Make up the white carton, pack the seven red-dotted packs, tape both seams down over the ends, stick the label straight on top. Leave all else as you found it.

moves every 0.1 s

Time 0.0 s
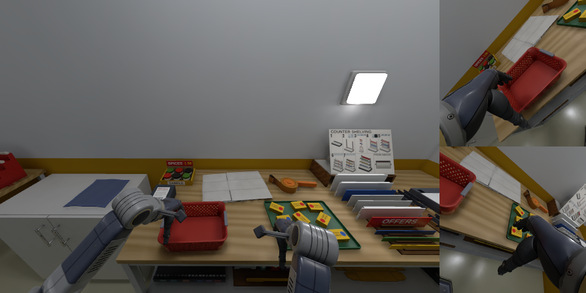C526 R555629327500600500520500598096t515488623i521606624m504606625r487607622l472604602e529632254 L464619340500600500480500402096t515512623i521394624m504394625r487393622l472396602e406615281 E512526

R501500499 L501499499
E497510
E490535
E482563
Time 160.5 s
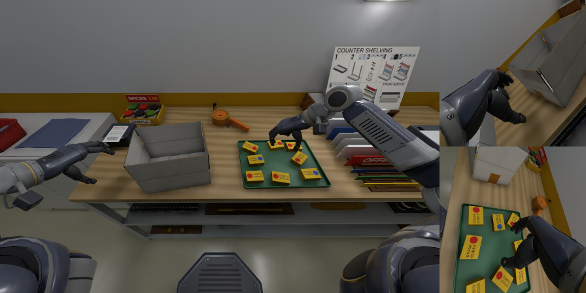C548 R571607352514599495418515556069t515505624i523589625m507589625r490540566l479539560e624568278 L410597320513593535468538413084t515503625i521404625m504404626r487403622l472403606e403615229 E500547

R558524507497513500500
R553530506498512500500
R543532504498509500500
R530529502499505500500e500512494
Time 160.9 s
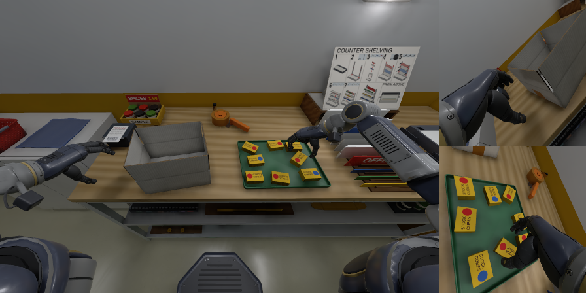C548 R593620354512599488428517568069t515505624i523589625m507589625r490540566l479539560e626575271 L410597320513593535468538413084t515503625i521404625m504404626r487403622l472403606e403615229 E500547

R517519501500503500500e500506496
R506507500
hold
hold
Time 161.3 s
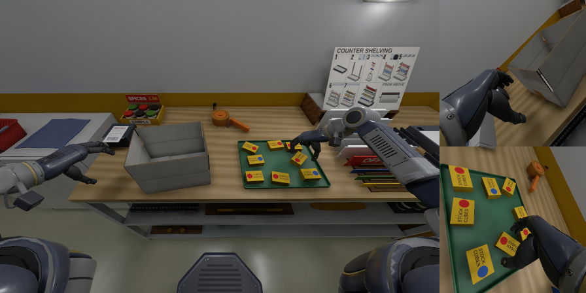C548 R596624355512599488429516569069t515505624i523589625m507589625r490540566l479539560e626577270 L410597320513593535468538413084t515503625i521404625m504404626r487403622l472403606e404615229 E500547

hold
hold
hold
R499499499
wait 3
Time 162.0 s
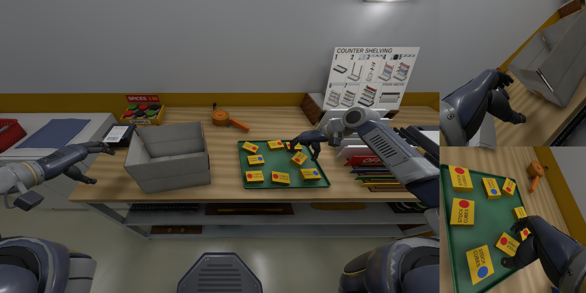C548 R596624355512599489429516569069t515505624i523589625m507589625r490540566l479539560e626577270 L410597320513593535468538413084t515503625i521404625m504404626r487403622l472403606e404615229 E500547

R498513502500501500500t500509500i500492500m500492500
R497526505500502500500t500512500i500488500m500488500
R498526503500502500500t500512500i500489500m500488500
R500519500t500502500i500499500m500499500
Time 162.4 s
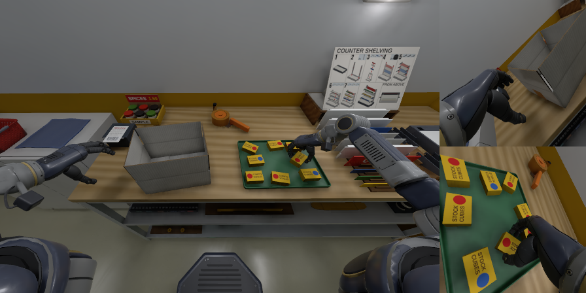C548 R595633356512599488431517570047t515516624i523578626m506578626r490540566l479539560e624581270 L410597320513593535468538413084t515503625i521404625m504404626r487403622l472403606e404615229 E500547

R500510499t500506499i500498499m500497499r500500498l500500498
Rt501508499i500497499r500500497l501500497
Rt501509499i500495500m500495499r500500497
Rt500510499i500495500m500495499r500500497l501501497
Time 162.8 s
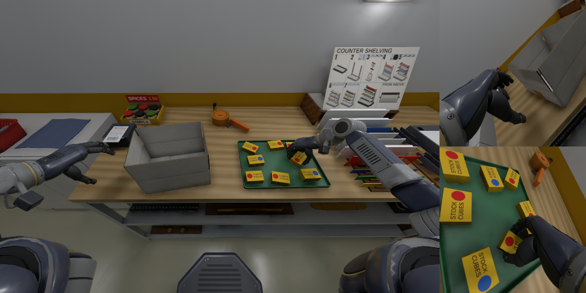C548 R595635356512599488431517571045t515517624i524577625m507577625r490540563l479539557e624583270 L410597320513593535468538413084t515503625i521404625m504404626r487403622l472403606e404615229 E500547

Rt500511499i500494500m500494499r500500497
Rt500512498r500500497l500500498
Ri499494499r500500497l500500498
Rl500500498
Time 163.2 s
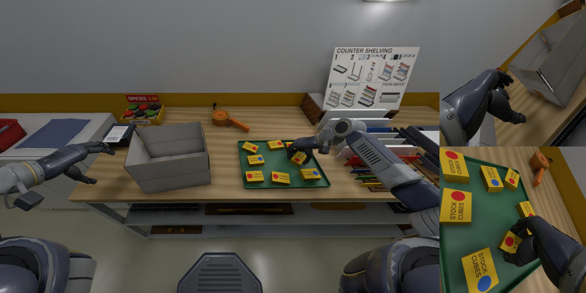C548 R595635356512599488431517571044t515518624i524577625m507577625r490540560l479540554e624583270 L410597320513593535468538413084t515503625i521404625m504404626r487403622l472403606e404615229 E500547

Rm499494499r500501497l500501498
hold
R499496499
R496479499500499500500t501511499r499501499l500501499e503487503
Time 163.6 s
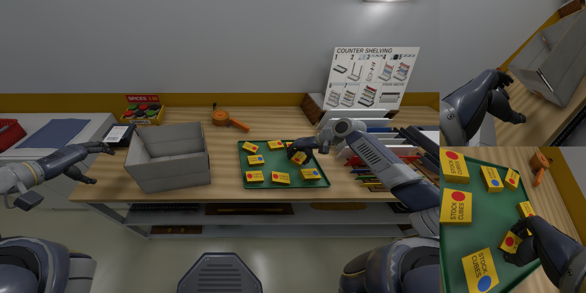C548 R595635356512599488431517570044t515518624i523577625m506576625r490541557l479541552e624583270 L410597320513593535468538413084t515503625i521404625m504404626r487403622l472403606e404615229 E500547

R491460499500498500500e505477505
R478450498500496500500e502476511
R464448498500494500500r500502499l500501499e498476517
R453455498500490500500e494477522
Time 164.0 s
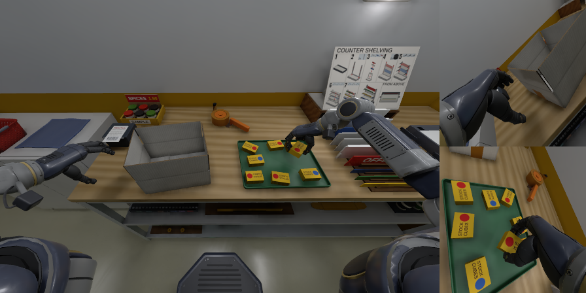C548 R585615356512599489427517566044t515517624i523577625m506576625r490542556l478542551e625572275 L410597320513593535468538413084t515503625i521404625m504404626r487403622l472403606e403615229 E500547

R445464497500487500500e489481527
R441468497500486500500e485484530
R441470497500485500500e480482534
R440470497500485501500e477480534
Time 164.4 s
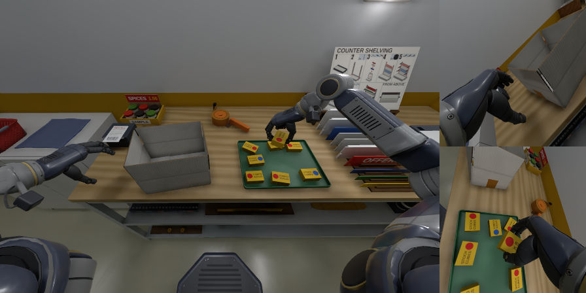C548 R560600355515599492414517549044t515517624i523577625m506576625r490543556l478542551e618564288 L410597320513593535468538413084t515503625i521404625m504404626r487403622l472403606e404615229 E500547

R440470497500485501500
R441470496500485500500
R441470497500485500500e462481534
R440471497500485500500e457480532
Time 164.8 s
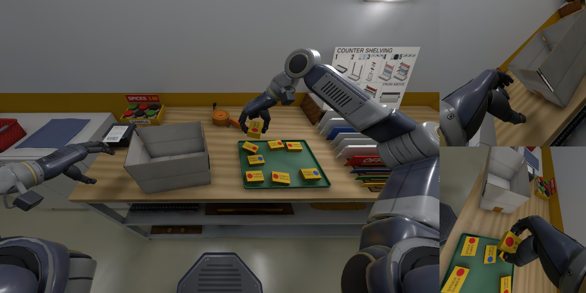C548 R533587354516599495405517527044t515517624i523577625m506576625r490543556l478542551e604555303 L410597320513593535468538413084t515503625i521404625m504404626r487403622l472403606e404615229 E500547

R440474497500486501500e455482528
R439481497500487501500e450486526
R438488497500487500500e447491522
R437497497501487500500e445495518
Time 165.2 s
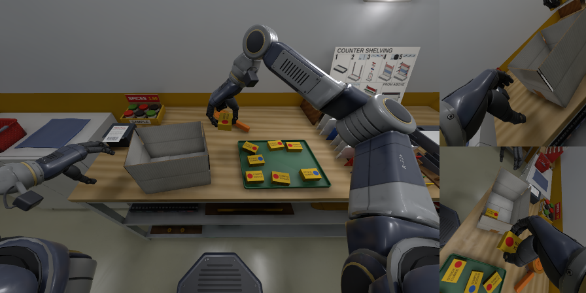C548 R505578353517599498402517506044t515517624i523577625m506576625r490543556l478542551e582549314 L410597320513593535468538413084t515503625i521404625m504404626r487403622l472403606e404615229 E500547

R436503497501488501500e443498514
R437507496500489501500e441501509
R440511496500490500500e439503504
R451519497501491500500e450508500
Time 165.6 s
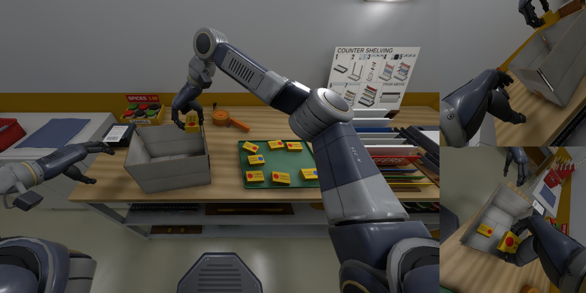C548 R477581353517599501402517489044t515517624i523577625m506576625r490543556l478542551e556548319 L410597320513593535468538413084t515503625i521404625m504404626r487403622l472403606e404615229 E500547

R464529497501493501500e466513499
R481541498e485520501
R493550499501499501500e498528502
R500555500e504531501
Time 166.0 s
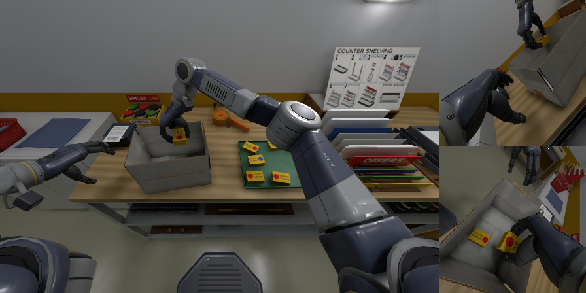C548 R466599352517599503403517483044t515517624i523577625m506576625r490543556l478542551e547557319 L410597320513593535468538413084t515503625i521404625m504404626r487403622l472403606e404615229 E500547

R501557499e505530500
R501555499e502528499
R501551498e499527498
R501540499e498522497
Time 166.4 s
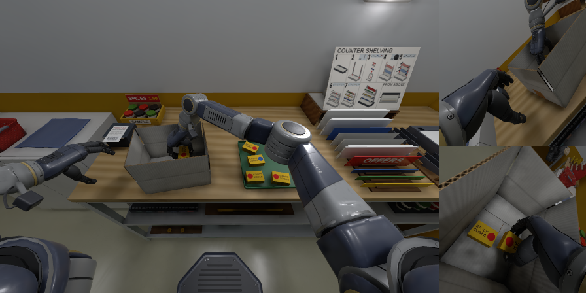C548 R466624352516599503403517483044t515517624i523577625m506576625r490543556l478542551e548570318 L410597320513593535468538413084t515503625i521404625m504404626r487403622l472403606e404615229 E500547

R501529499e496515498
R501518499
R502510499500500500500
R501503499
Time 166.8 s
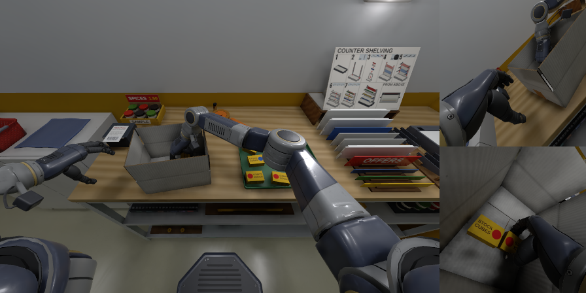C548 R466634352516599503403517483044t515517624i523577625m506576625r490543556l478542551e548575317 L410597320513593535468538413084t515503625i521404625m504404626r487403622l472403606e404615229 E500547

hold
hold
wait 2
R502499499
hold
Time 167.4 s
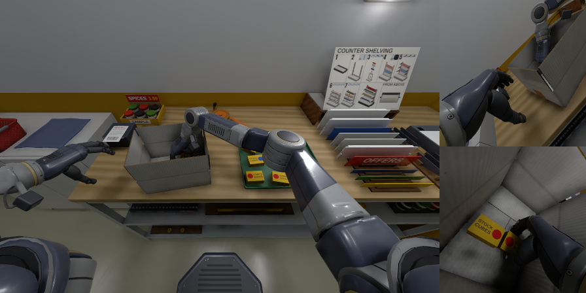C548 R466634352516599503403517483044t515517624i523577625m506576625r490543556l478542551e548575317 L410597320513593535468538413084t515503625i521404625m504404626r487403622l472403606e404615229 E500547

R502499498
hold
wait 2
Rt501506499i500497500m500497499
Rt501500500i500499500m500499500
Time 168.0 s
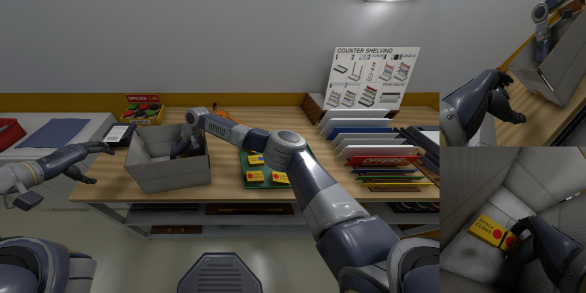C548 R466634352516599503403517483044t515517624i523577625m506576625r490543556l478542551e548575317 L410597320513593535468538413084t515503625i521404625m504404626r487403622l472403606e404615229 E500547

Rt500498500i500501500m500502500
Rt500498500i500503500m500503500
Rt500497500i500504500m500504500
Rt500494500i500506500m500506500r500499502l500499501
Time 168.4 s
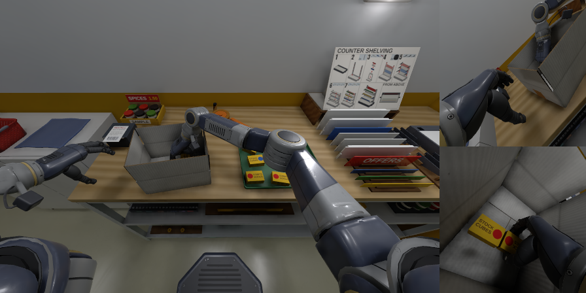C548 R466634352516599503403517483050t515514624i523580625m506579625r490543556l478542551e548575317 L410597320513593535468538413084t515503625i521404625m504404626r487403622l472403606e404615229 E500547

Ri500504500r500496504l501498505
Rt500497500r500499505l500499503
Rr500499503l501498505
Rr500500502l500500503
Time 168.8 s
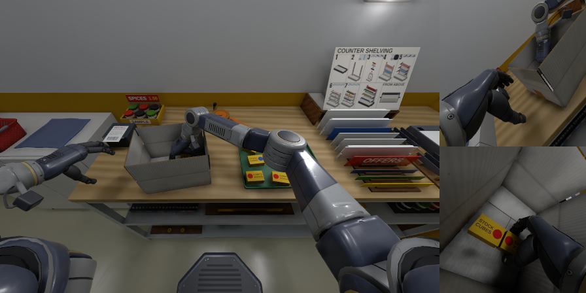C548 R466634352516599503403517483059t515510625i523584625m506584625r490541561l478540555e548575317 L410597320513593535468538413084t515503625i521404625m504404626r487403622l472403606e404615229 E500547

Rr500500502
R501499499r500500502l500500502
R501491499r500500502
R501478499r500500502
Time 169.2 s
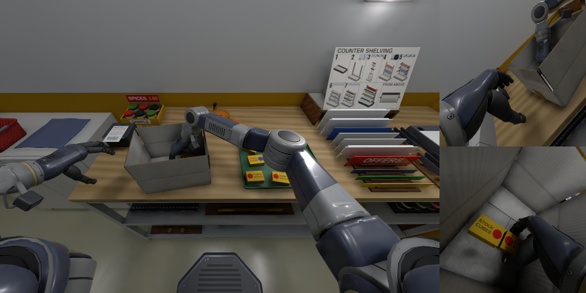C548 R466632352516599503403517483059t515509624i523584625m506584625r490541563l478540558e548574317 L410597320513593535468538413084t515503625i521404625m504404626r487403622l472403606e404615229 E500547

R502462499r500500502l501500501
R501448499r500500502e501473503
R501439499l501499501e497466503
R501436499e495465500
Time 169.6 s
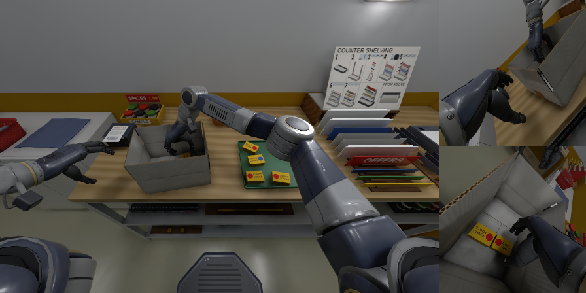C548 R467611352516599503403517483059t515509625i523584625m506584625r490541565l479539559e549563319 L410597320513593535468538413084t515503625i521404625m504404626r487403622l472403606e404615229 E500547

R505439499500499500500
R513447502500497501500
R527460507501494502500
R541475511502490502500
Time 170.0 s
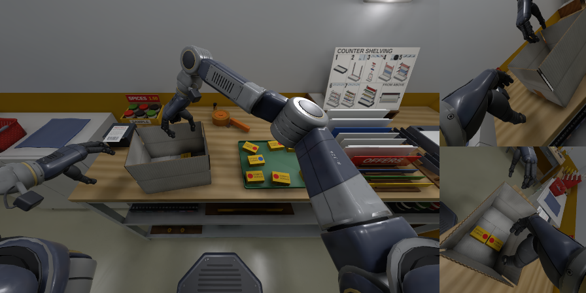C548 R473588354514599505404515478059t515509625i523584625m506584625r490540566l479539560e551553319 L410597320513593535468538413084t515503625i521404625m504404626r487403622l472403606e404615229 E500547

R552487515502487502500e528498501
R559494517502485503500e532500500
R561501517502484504500e532504499
R560508517502484503500e528507497
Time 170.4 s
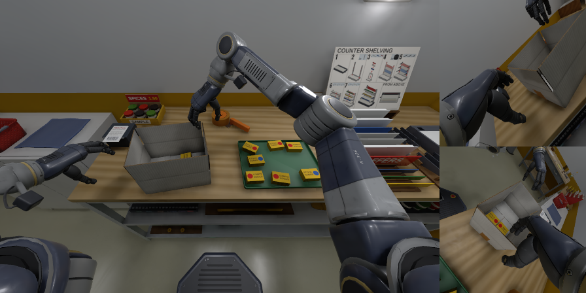C548 R497585362508599511410512458059t515509625i523584625m506584625r490540566l479539560e566553319 L410597320513593535468538413084t515503625i521404625m504404626r487403622l472403606e404615229 E500547

R557517516503483503500e524510497
R552526515503482504500
R549536514503481504500
R547542513503481504500
